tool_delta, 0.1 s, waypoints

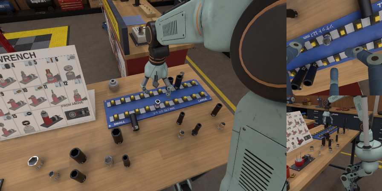R 49 443 424, -1 100 1, -82 -1 57, 74, tips 0 -71 147, 28 16 147, -28 16 146. Base. Camera 565, 0 75 66, 100 0 0

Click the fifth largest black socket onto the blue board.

R559511524501500543499t500500500i500500500m500500500 B500500500
